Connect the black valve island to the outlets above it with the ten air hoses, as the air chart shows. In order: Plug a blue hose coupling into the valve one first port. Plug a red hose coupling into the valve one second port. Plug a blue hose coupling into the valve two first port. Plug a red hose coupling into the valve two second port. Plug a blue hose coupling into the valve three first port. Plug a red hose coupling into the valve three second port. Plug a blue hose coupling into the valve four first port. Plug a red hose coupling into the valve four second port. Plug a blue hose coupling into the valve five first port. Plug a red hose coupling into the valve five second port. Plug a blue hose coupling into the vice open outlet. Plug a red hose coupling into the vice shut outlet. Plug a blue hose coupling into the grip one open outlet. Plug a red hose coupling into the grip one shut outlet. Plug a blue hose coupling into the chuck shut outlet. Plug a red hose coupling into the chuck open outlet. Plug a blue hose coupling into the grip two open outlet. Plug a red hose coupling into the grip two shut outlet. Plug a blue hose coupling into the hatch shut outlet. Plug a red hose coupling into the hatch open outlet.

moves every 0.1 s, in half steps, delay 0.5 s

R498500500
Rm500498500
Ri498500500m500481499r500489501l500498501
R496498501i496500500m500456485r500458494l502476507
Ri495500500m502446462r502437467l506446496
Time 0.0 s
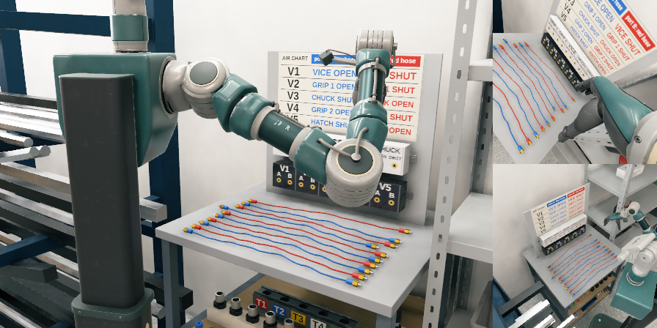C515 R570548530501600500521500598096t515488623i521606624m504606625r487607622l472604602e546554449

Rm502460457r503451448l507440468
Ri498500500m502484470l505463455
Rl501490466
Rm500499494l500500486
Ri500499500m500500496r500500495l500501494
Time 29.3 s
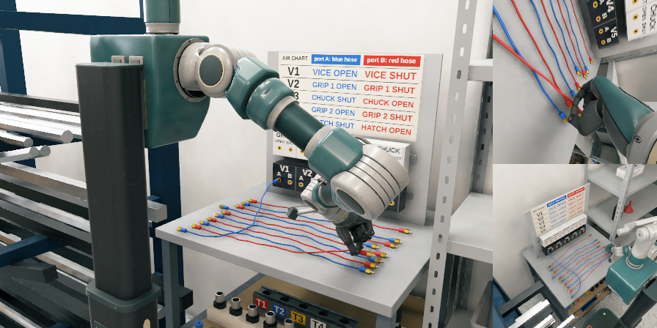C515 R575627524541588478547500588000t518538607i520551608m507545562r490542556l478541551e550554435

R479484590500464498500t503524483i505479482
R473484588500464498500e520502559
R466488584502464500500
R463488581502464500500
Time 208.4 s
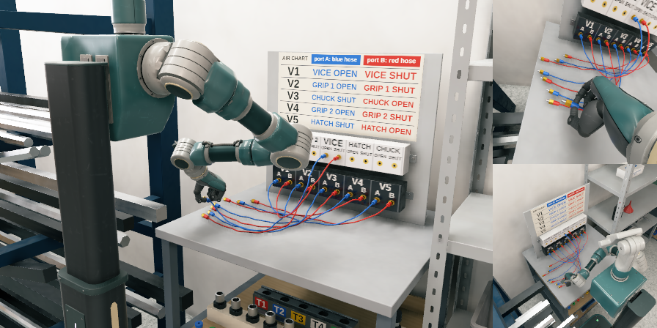C515 R472618596484595525588503547000t518535606i518556608m506545563r490543556l478542551e528561532

R536446530497534503500t501511495i502488493e502464532
R539448535497534503500t501510496i502489494e512436540
R540452539498536501500t500506498i500493496e511426544
R541458543498536501500t501505497e504434540
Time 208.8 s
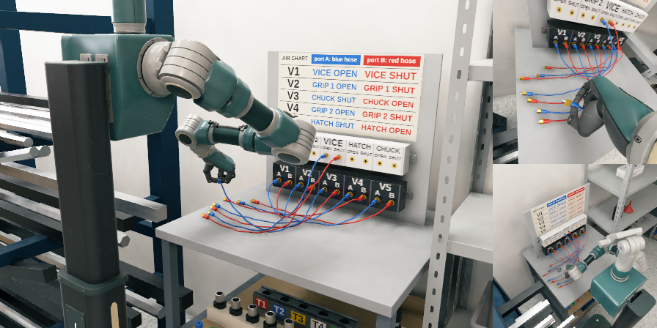C515 R480603598487596527598507521000t518535605i519556608m506545563r490543556l478542551e529558534

R541466548497536503500i499494496e497450534
R543474556499534504500t502508496i501493496e488466532
R546484561500534502500t501507497i501494496e483466535
R550498564498536501500t501508497i501492496e478466536
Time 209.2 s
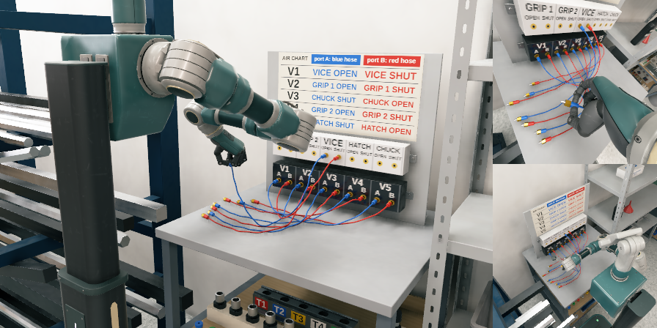C515 R489592604492596528599510495000t518535606i522556608m506545563r490543556l478542551e530550540

R551508567500534502500t501510496i502491495e469476540
R551518567500530502500t501511495i502490494
R552524563500524502500t502512494i503488493
R544526553500514500500t502513493i503487492
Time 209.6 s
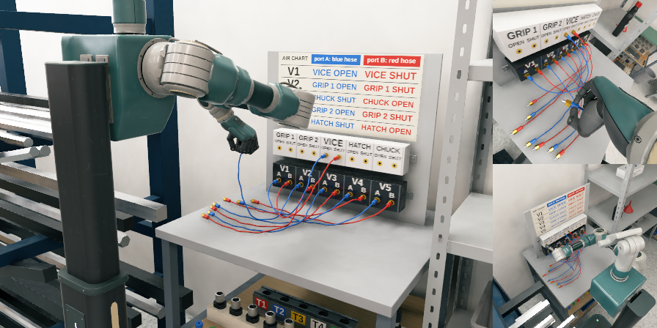C515 R499584615497596527594512468001t518534606i519556608m506545563r490543556l478542551e529539548

R533522539
R517512521
hold
Rt501511494i502489493
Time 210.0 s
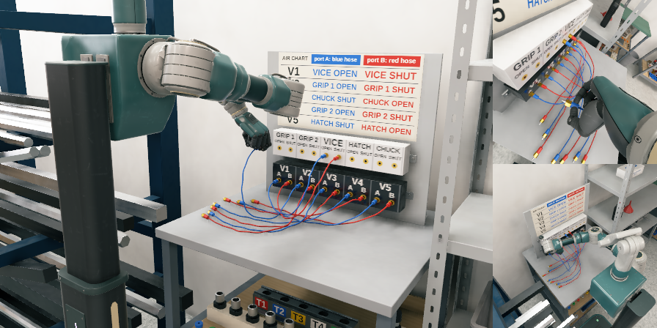C515 R511586629501597526583513446000t518535606i519556608m506545563r490543556l478542551e523534557

Rt501507497i502493496
Rt501505498i500494496
Ri497494496
hold
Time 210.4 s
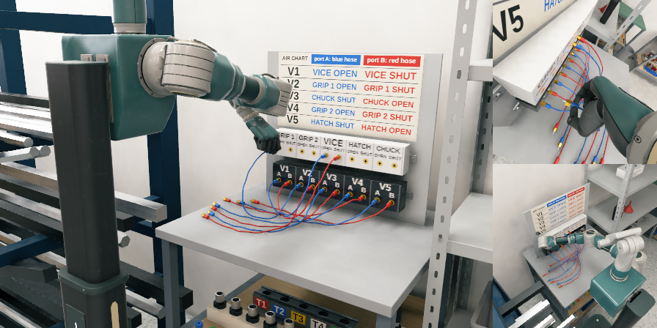C515 R519591638502597525579513440000t518535606i519556608m506545563r490543556l478542551e516534562

hold
hold
R508498510500502502500
R519498523498502501500
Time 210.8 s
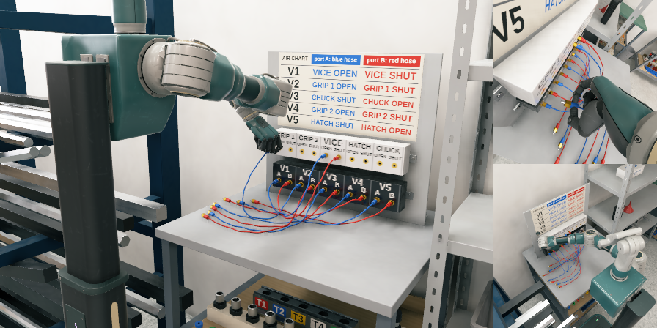C515 R519591638503597525579513441001t518535606i521556608m506545563r490543556l478542551e516534562

R523498531498504501500
R522498528498504501500
R514498518t501508496i501493496
R506498510t501509496i501492495
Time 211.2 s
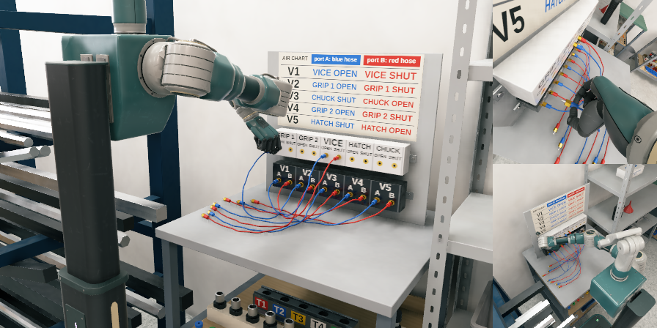C515 R519591638503597525579513441001t519534606i519556608m506545563r490543556l478542551e517534562

R503498505t501508497i501493496
R503498505t501506498i501494497
R503498505
R503498505
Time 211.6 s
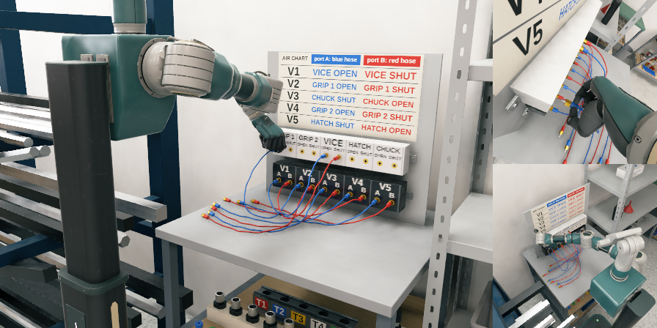C515 R524591644501597523577514438001t519534606i519556608m506545563r490543556l478542551e510532566

R500496508t501508497i501493496
R500498508t501509496i501491495
R499498506t502510495i502490494
Rt502509495i502491494
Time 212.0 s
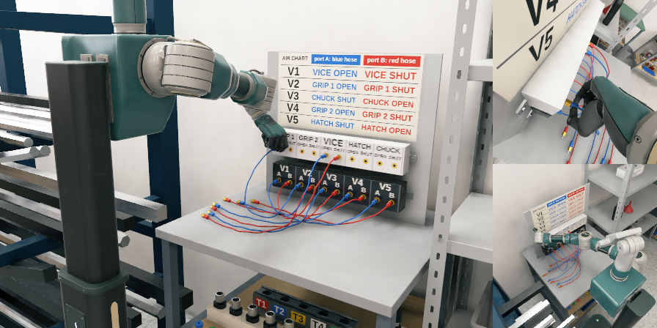C515 R525591646501597523577514438001t519534606i519556608m506545563r490543556l478542551e506531568

Rt502510495i502490493
Rt502511494i502489492
Rt502513493i503488491
Ri501486490
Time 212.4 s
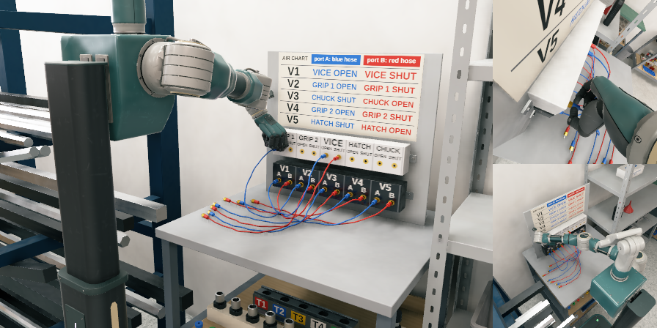C515 R525591648501597523577514438001t518535606i518556608m506545563r490543556l478542551e503530570

hold
hold
hold
R500498502t503515492i502484489
